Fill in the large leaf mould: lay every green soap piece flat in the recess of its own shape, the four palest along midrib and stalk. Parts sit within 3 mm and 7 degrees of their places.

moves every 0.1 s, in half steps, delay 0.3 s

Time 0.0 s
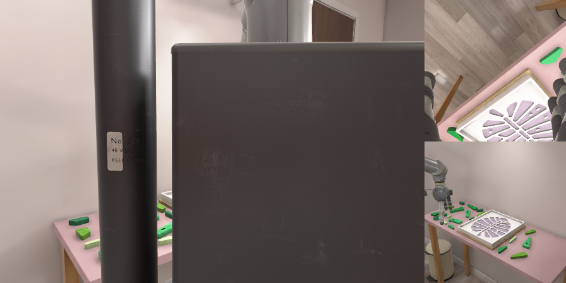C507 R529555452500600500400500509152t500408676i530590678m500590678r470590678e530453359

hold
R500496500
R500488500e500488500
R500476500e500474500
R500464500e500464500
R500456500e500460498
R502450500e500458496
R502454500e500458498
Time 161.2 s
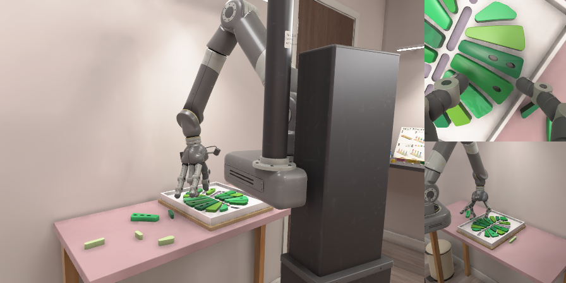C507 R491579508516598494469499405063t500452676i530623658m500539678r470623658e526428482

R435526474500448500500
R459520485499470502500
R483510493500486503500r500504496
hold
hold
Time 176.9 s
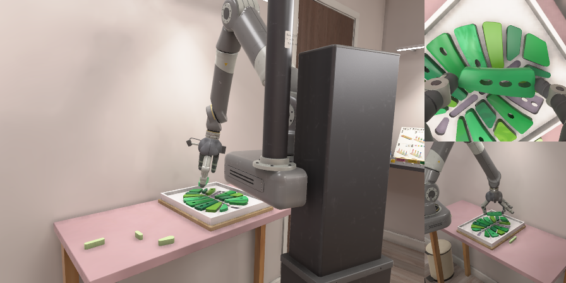C507 R499575536483598502512500599099t500440675i530625657m500562678r470625657e526426479

R513536512502512501500
R503522502
hold
R501502498501500498500
hold
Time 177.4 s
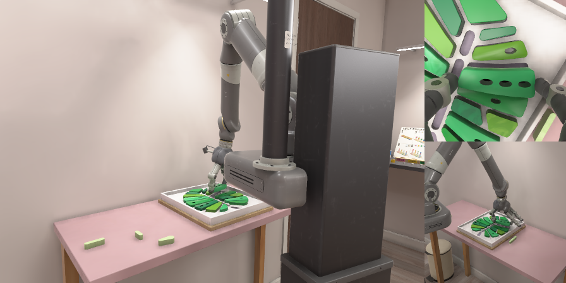C507 R512586546485599508548500587099t500440675i530625657m500562678r470625657e525433489

hold
R499504502
R499510502500498500500
R499514502
R500512500
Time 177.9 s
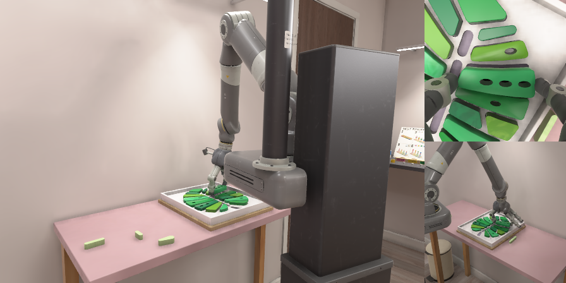C507 R512587546486599509549499587099t500440675i530625657m500562678r470625657e524434490

R498510499
R498506499
R500502500
hold
hold
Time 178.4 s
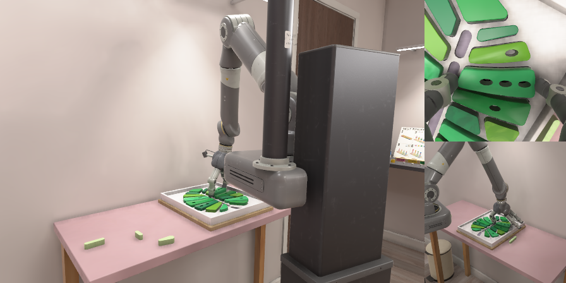C507 R512590546486599509548499588099t500440675i530625657m500562678r470625657e524436492

hold
R502500501501500498500
hold
hold
hold
Rt500492500m500507500
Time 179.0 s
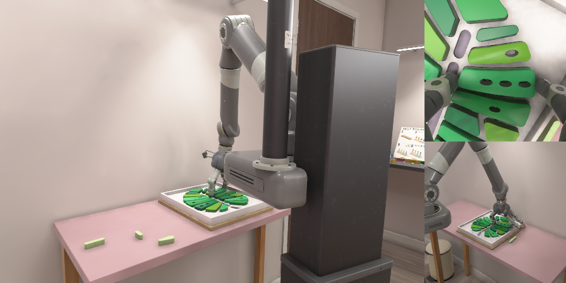C507 R512591547486599509548499588099t500440675i530625656m500562678r470625657e524436492

Rt500489500m500510500
Rt500487499m500511499
Rt500494500m500505500
Rt500499500m500498500
Rt500502501m500495501
Rt500506501m500495500
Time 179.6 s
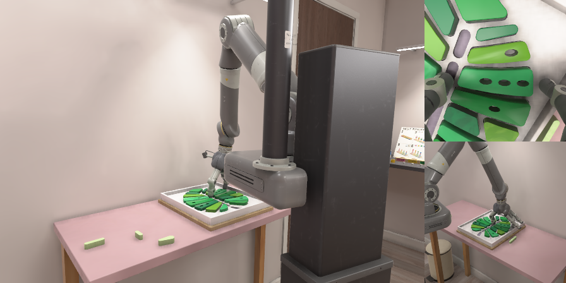C507 R512591547486599509548498588116t500431675i530625656m500571677r470625657e524436492

Rt500508501
Rt500504500
Rt500499500
hold
Rt500497500
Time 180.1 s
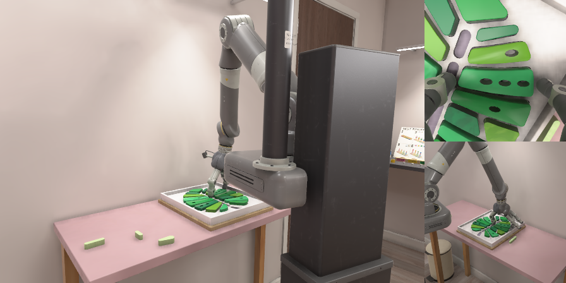C507 R512591547486599509548499588108t500435676i530625656m500566678r470625657e524436492

R500496500t500502500i500499500m500495500r500499500
R501480498t500504500m500489500
R503462500500502500500m500494500
R507448500498512499500m500494500r500503497
R515446503498526499500m500496500
R531466508497548498500t500502500
R546490512495568494500t500503500
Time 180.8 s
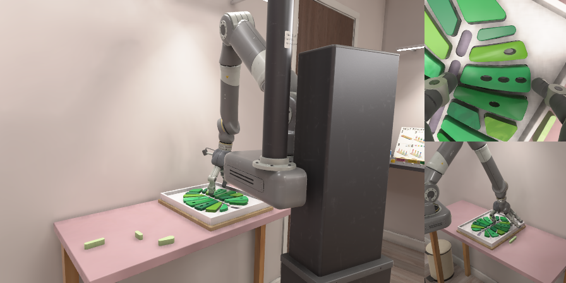C507 R512586547486599509548499588097t500438676i530620661m500558678r470620661e524433489

R555502516492582494500t500504500
R559502518494590495500t500501500m500498500
R561500518494592495500t500503500i500504496m500493500r500503497
R561500518492592497500i500505495m500500501r500505496
R561500518493592500500t500503500i500505496m500496500r500504496
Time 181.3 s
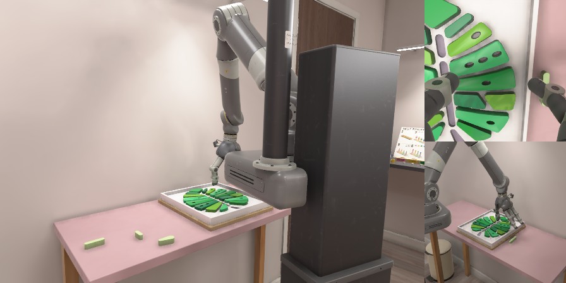C507 R522579549494599510586500552091t500440676i530619662m500555678r470620661e517432482

R561504518492590501500i500508493m500503500r500505496
R557516517493584502500t500501500i500505496r500505496
R554530515493576502500i500503497m500503500
R539528511496556502500r500503497
R524520508499534502500e492532521
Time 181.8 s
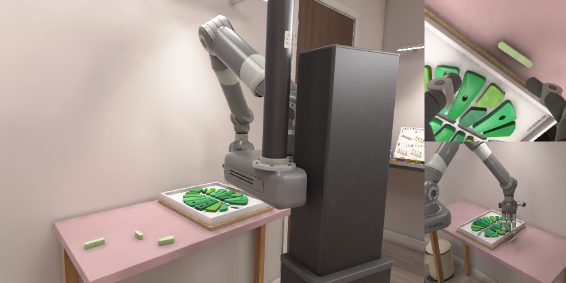C507 R539579554502600504594500466085t500443676i530621660m500551678r470620661e507443486

R510510503500514500500e493518510
hold
hold
hold
hold
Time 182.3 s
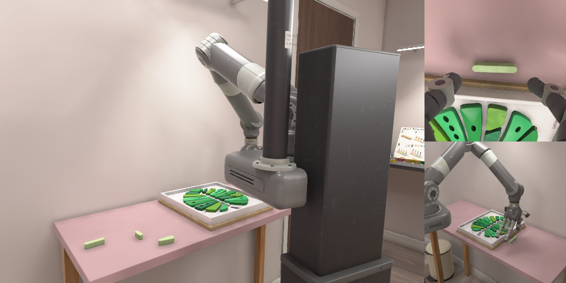C507 R549585556501600499569499427087t500443676i530624657m500554678r470625657e504453494

hold
R500500497
hold
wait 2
R499520502
R499542502
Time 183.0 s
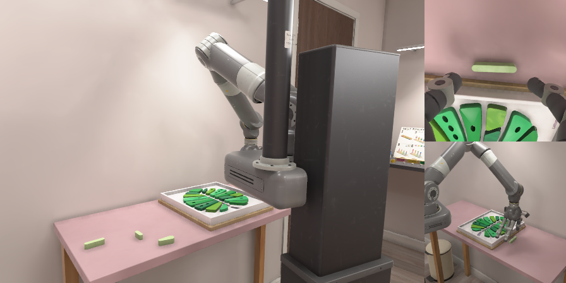C507 R548585556501600499569499428087t500443676i530624657m500554678r470625657e504453494

R499550502
R500542500
R501530498
R500520500
hold
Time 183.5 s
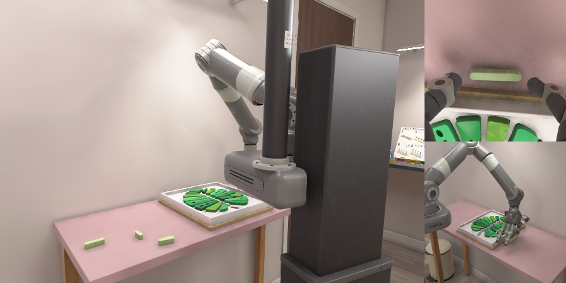C507 R548594556501600499569499428087t500443676i530624657m500554678r470625657e504457497

R500502500
hold
hold
Rt500506500i500502498m500493500r500502499
hold
hold
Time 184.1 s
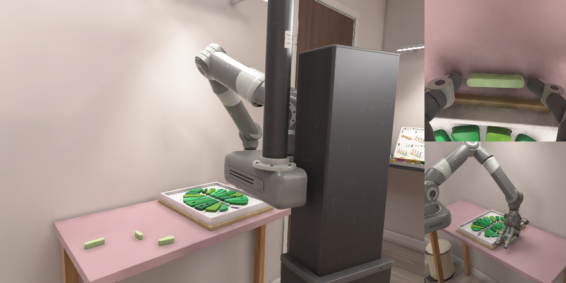C507 R548597556501600499569499428087t500443676i530624657m500554678r470625657e504460499

hold
Rr500501499
Rt500502500m500497500
Rt500504500m500496500
Rt500505500m500495500
Rm500495500
Rt500505500m500494500
hold
Rm500493500
R500498500t500503499
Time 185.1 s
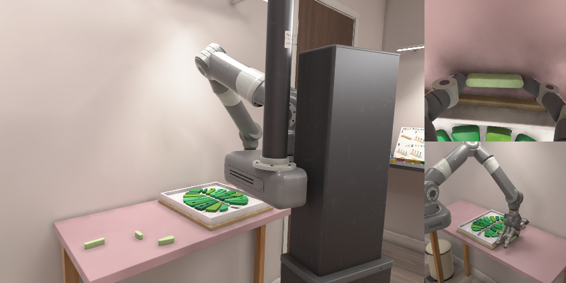C507 R548597556501600499569499428074t500450676i530626655m500547678r470625656e504460499

R500488500
R501474498
R498452496
R492434491
R479426475
R463432453500502500500
R445460430500504500500
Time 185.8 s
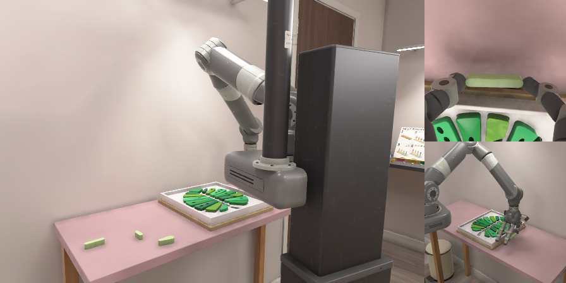C507 R548589556501600500569499428074t500449676i530626655m500546679r470625656e504456496

R431488415497504500500
R424500407497504500500
R424502407500506500500
R429506411500506500500
R438514419498504499500
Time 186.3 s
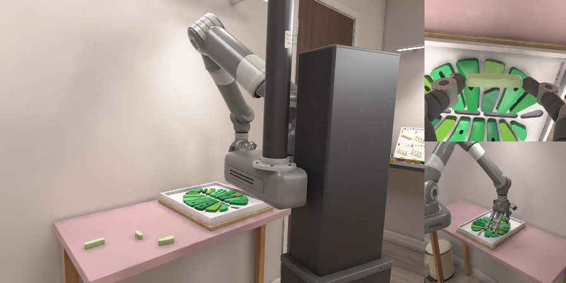C507 R534578538500600500567500426074t500449675i530626655m500546679r470626656e499443477

R454532444
R472544467499502502500e474526491
R488538486e481524509
R498524496e492514511
Re498506509
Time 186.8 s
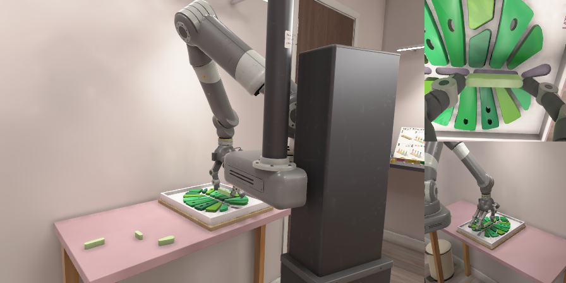C507 R518581519501600500564500423074t500449675i530626655m500546679r470626656e492440456

R501502498
hold
R500500500
hold
hold
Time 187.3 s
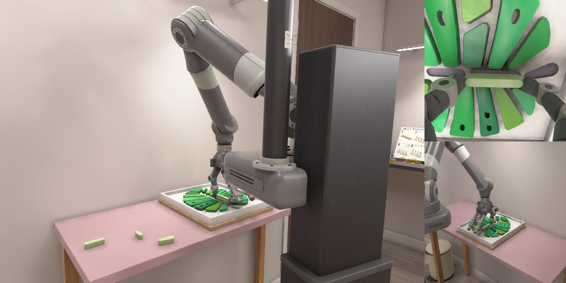C507 R517587517500600500563500423074t500449675i530626655m500546679r470626656e489444457

R501506498498500499500
R500512497497502498500
R498514499
R500512500
R502510501
R500508500
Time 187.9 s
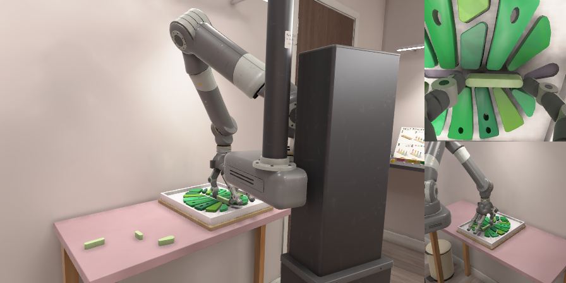C507 R517589517501600498563498422074t500449675i530626655m500546679r470626656e488446458

hold
hold
R500502500t500494500m500505500
Rt500488500m500508500
Rt500483499m500512499
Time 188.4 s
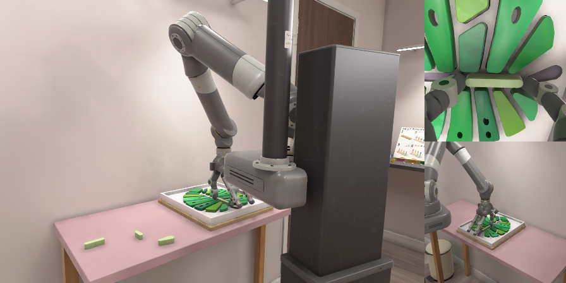C507 R517591517501600499563498422074t500449675i530626655m500546679r470626656e487447459

Rt500482499m500513499
hold
Rt500503500m500504500
Rt500510500m500495501
Rt500512501m500492501
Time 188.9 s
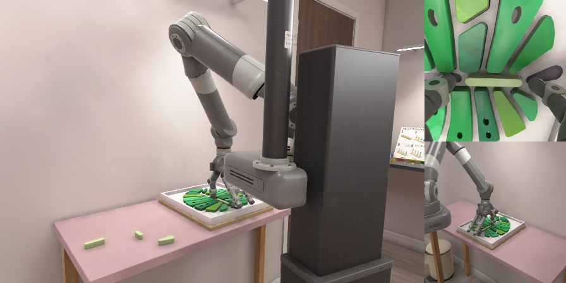C507 R517591517501600498563498422101t500433675i530626655m500557678r470626656e487447460

Rt500513501m500486501
Rt500512500m500486500
Rt500516500m500487500
Rt500516498
R500498500t500497501i500498502m500500499r500499501
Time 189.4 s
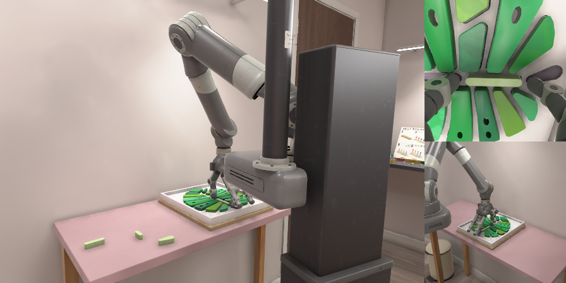C507 R517591517501600499563498422086t500442675i530626655m500551679r470626656e487447460

R500482500t500507500i500496504m500483497r500497502
R500462497500498500500t500517498i500493506m500465491r500494505
R494438491500488500500t500529494i500493506m500456486r500492507
R484430481500474500500t500524495i500492506m500463488r500492506
R470456463499452502500t500524494i500492506m500468489r500492506
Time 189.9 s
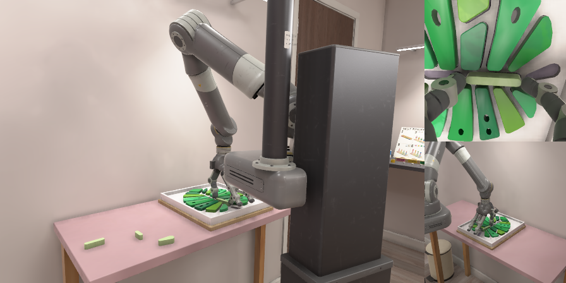C507 R517588517501600498563498422068t500451676i530624657m500542678r470623658e488446459

R461486444496430502500t500519496i500492506m500483496r500492506
R457498431494416501500t500517496i500492505m500489498r500492505
R453500426494410501500t500489506i500511491m500525513r500512491
R451500422494408501500t500491505m500525511r500512490
R450500423494408501500t500491504i500512491r500513490
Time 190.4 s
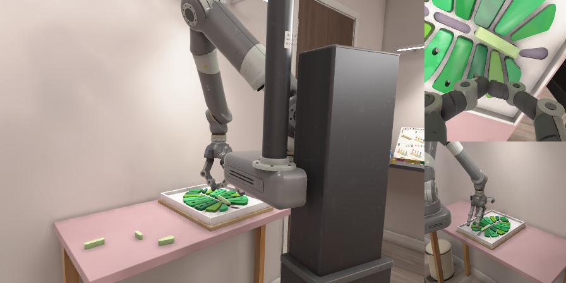C507 R511577508501600498586498450000t500481670i530614666m500499665r470613666e498433447

R450500423494408498500t500496502i500505496r500505496
R452500423494408498500m500504501
R451500422494408498500
R451500422495408496500
R450500423496410495500
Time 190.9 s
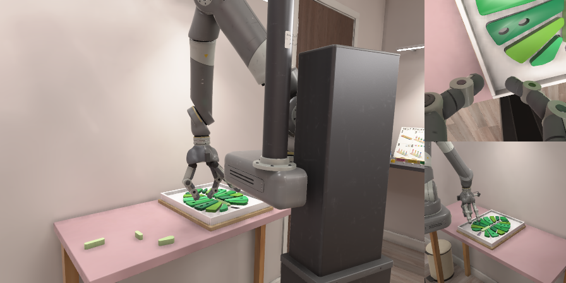C507 R498577487505600495593497536027t500473676i530624657m500523677r470622660e506425438

R450500423496410495500
R451500422496408495500
R452504423498410496500
R457524426499416494500
R460542433501424496500e467530461
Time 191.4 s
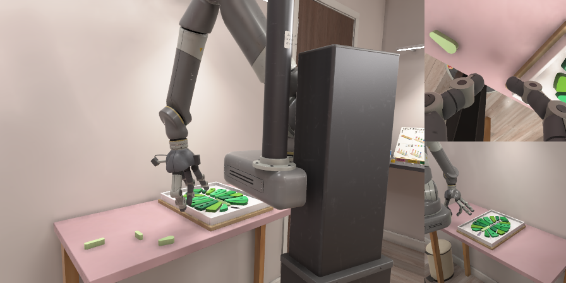C507 R483577463513599500521497598029t500473676i530625657m500525678r470623659e509423428

R470538453500446497500e472526470
R483522473498468499500e483516485
R493508490499486502500
R500502497
hold
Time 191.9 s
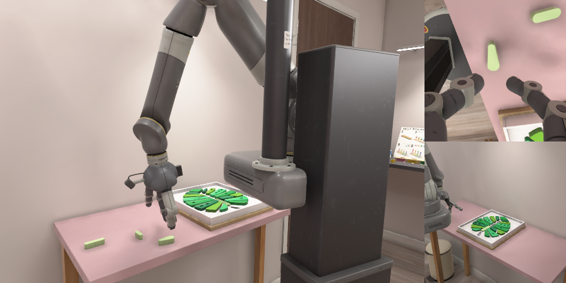C507 R472584446514598510454498589029t500473676i530625657m500525678r470623659e504429417

hold
R502500501500500500500
hold
R500512500
R499532502500502500500
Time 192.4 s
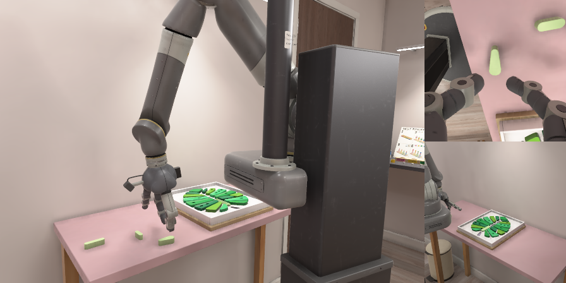C507 R472585446513599510451498587029t500473676i530625657m500525678r470623659e503429416

R496544502
R498546499500502500500
R500538500
R502526501
R502512501
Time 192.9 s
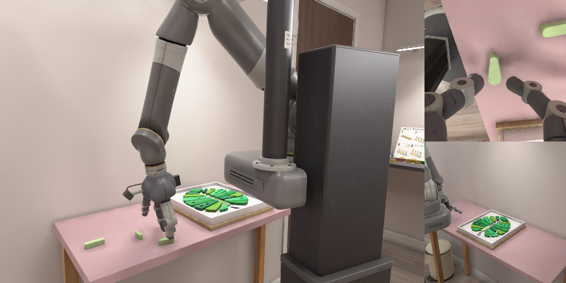C507 R471592446514599510452498588029t500473676i530625657m500525678r470623659e498434417

hold
hold
hold
R500500500t500499500
Rt500510500i500502498m500492500r500505496
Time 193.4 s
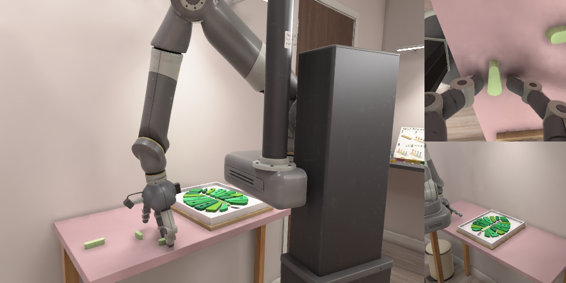C507 R471597446514599510452498588028t500473676i530625657m500525678r470623659e493438417

Rt500514500
Rr500503497
Rt500514499r500501499
Rt500509499m500493499
Rt500505498m500489498
Rt500499497m500487497
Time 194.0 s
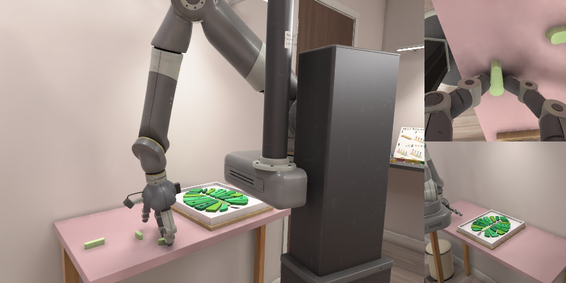C507 R471597446514599510452498588015t500482676i530626655m500520679r470626655e493438417

Rt500493496m500485495
Rt500492496m500484494
Rt500492495m500486494
Rt500496497
R500500500
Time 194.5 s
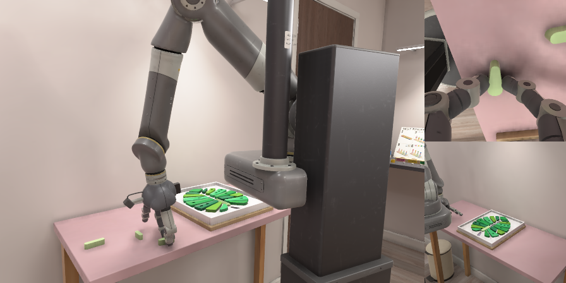C507 R471597446514599510452498588014t500480676i530627655m500518679r470627655e493438417

hold
R500494500
R500482500
R502462501
R504440505500502500500
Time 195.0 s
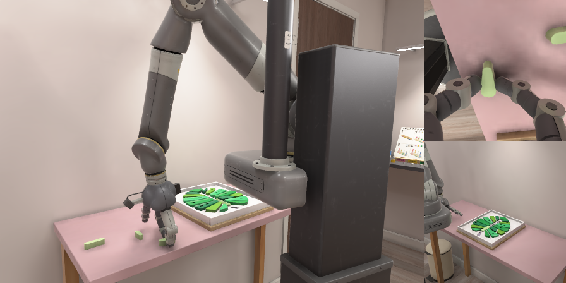C507 R471597446514599510452498588015t500471673i530627655m500509675r470627655e493438417

R517424517500508500500
R535416533501518498500
R551432552501528498500
R566468569500534500500
R575496580501540498500
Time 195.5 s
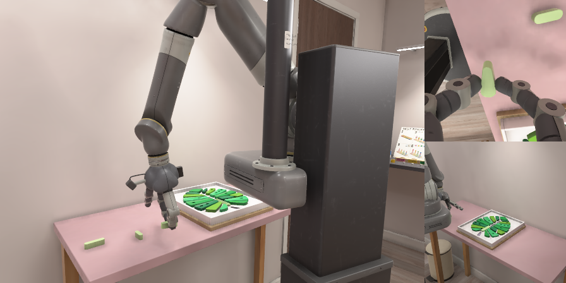C507 R474582448513599509456497590015t500470673i530627655m500509675r470627655e503429418

R578502582501542498500
R578500580501540498500
R580500581501540498500
R580500581501540498500
R578500580503540500500e499502549
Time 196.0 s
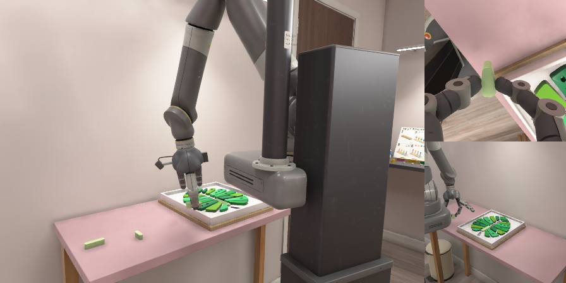C507 R491576466516599505486497599015t500470673i530627655m500509675r470627655e513421429

R578500580503540500500e498504550
R578500580503540500500e499508556
R575508577503538500500e495514564
R571522572501536498500e486524574
R556536559501530498500e479532576
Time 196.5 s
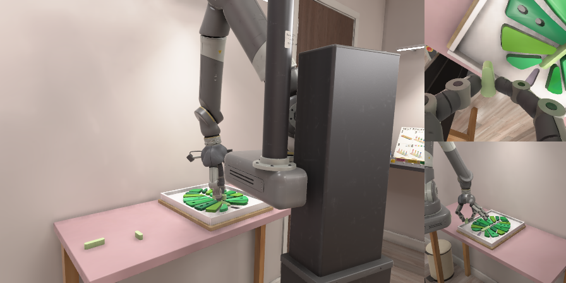C507 R513576488516599499525497597015t500470673i530627655m500509675r470627655e514421444

R538546540503520500500e479534569
R520542520503510500500
R508528506
R500516500
hold
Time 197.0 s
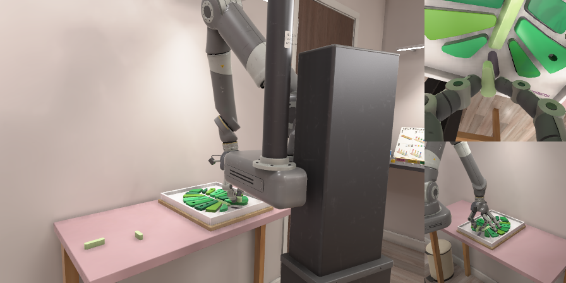C507 R530585506516599494554496584015t500470673i530627655m500509675r470627655e510428464

hold
hold
R503504500502500501500
R503508500
R502510501500500503500
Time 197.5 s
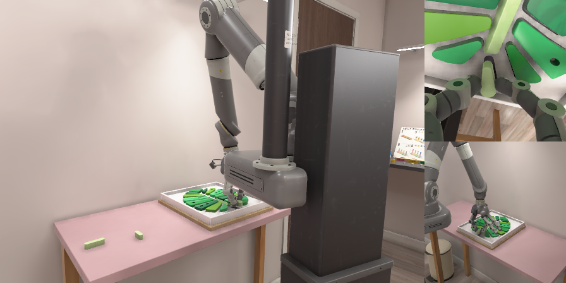C507 R530588506516599495554496584015t500470673i530627655m500509675r470627655e509430468

R500510500
R502508501
R500506500
hold
hold
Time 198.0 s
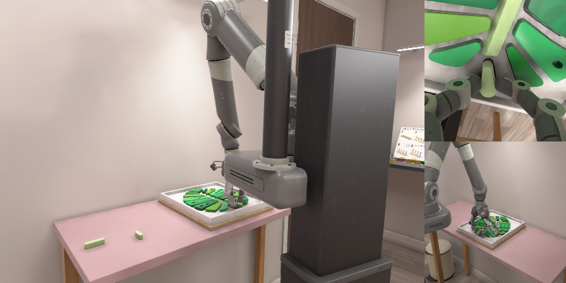C507 R531590506514599496554496584015t500470673i530627655m500509675r470627655e510431471

hold
R502500501
hold
R502502501
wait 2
Rm500514505
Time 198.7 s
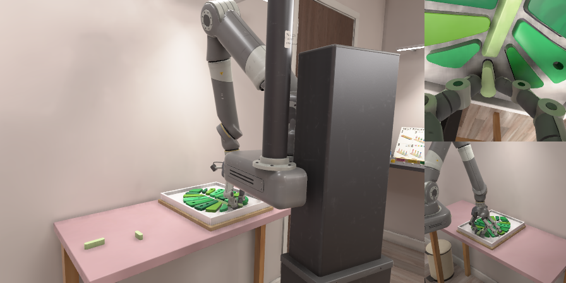C507 R531591506514599496554496584015t500470673i530627655m500509675r470627655e510431472

Rt500488505m500513504
Rt500486505m500513503
Rt500484505m500510501
Rt500482504m500506499
Rt500481503m500503498
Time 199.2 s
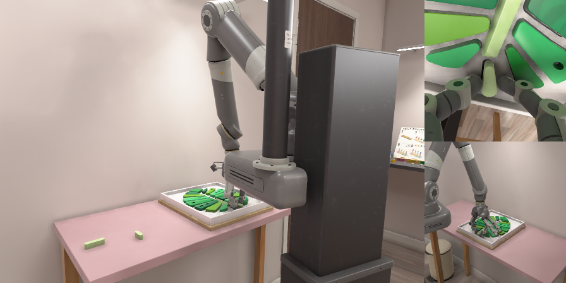C507 R531591506514599496554496584021t500470673i530627655m500515678r470627655e510431472

Rt500483502m500498498
Rt500487501m500494499
Rt500492500m500492501
Rt500497499m500495501
Rt500502499m500499501
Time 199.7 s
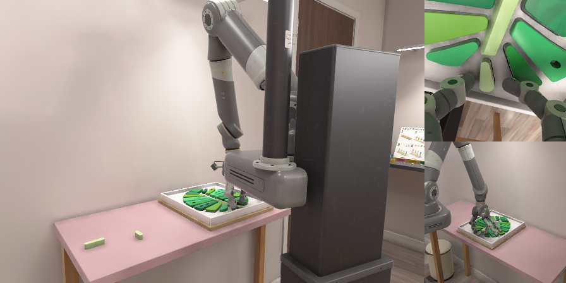C507 R531590507514599495554497584036t500460677i530627655m500519675r470627655e511431472

Rt500505498m500502500
Rt500508498
Rt500509499
R502496501t500510500
R502476501500500500500t500509501
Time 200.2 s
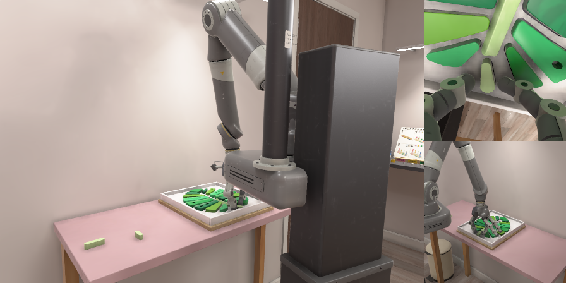C507 R531590506514599495554497584029t500461675i530627655m500513676r470627655e510431472

R496452495499498502500t500500502m500500501
R485434487500492503500t500494501
R465440477503484502500t500493501
R440468461504472505500t500494500m500499501
R416492448502462507500
